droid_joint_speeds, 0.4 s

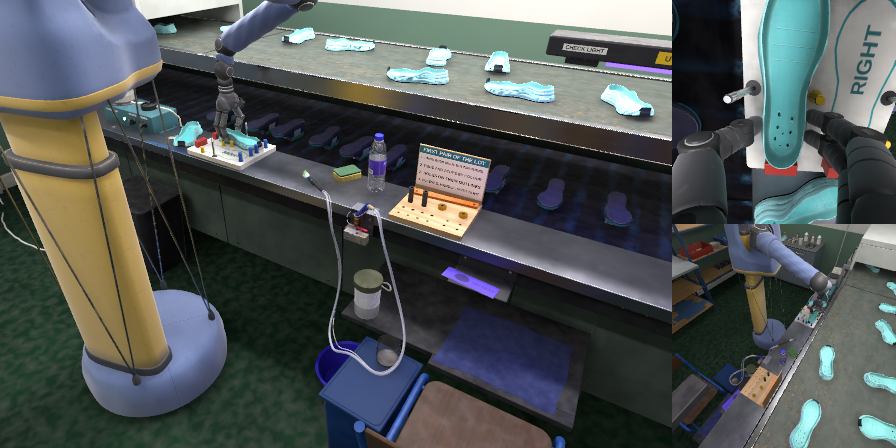R joints 77 28 -117 102 -60 -18 -4, 624 -105 813, 0 0 -100, -97 24 0, 53, tips 0 -38 177, 15 36 178, -15 38 178. Torso joints 911. Base. Camera -1011 -1080 1562, 80 24 -55, 30 -96 1

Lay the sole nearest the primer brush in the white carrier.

[0.00, 0.00, 0.00, 0.00, 0.00, 0.00, 0.00, 0.60, 0.000, -0.023, 0.003, 0.000, 0.020, 0.001, 0.000, 0.021, 0.001, 0.000, 0.000, 0.000, 0.000]
